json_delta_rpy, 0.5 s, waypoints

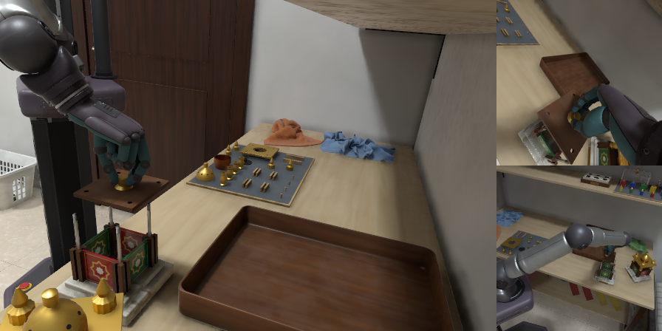R 691 23 218, 0 3 -100, 45 89 2, 10, tips 14 32 125, 24 57 125, 6 58 126, -10 43 56, -22 42 51. Camera 1263 -113 472, -77 52 -37, 53 84 8

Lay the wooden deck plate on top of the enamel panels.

{"arm": {"position": {"x": 11.1, "y": -21.9, "z": -20.2}, "rotation": {"roll": 0.1, "pitch": -0.2, "yaw": 0.1}, "grip": 0.00, "thumb": {"thumb_x": -0.4, "thumb_y": 8.5, "thumb_z": -2.2}, "index": {"index_x": -0.7, "index_y": -3.1, "index_z": -1.0}, "middle": {"middle_x": -0.3, "middle_y": -5.7, "middle_z": -2.4}, "ring": {"ring_x": -0.1, "ring_y": -0.2, "ring_z": 0.4}, "little": {"little_x": 0.4, "little_y": 0.0, "little_z": 0.4}}}
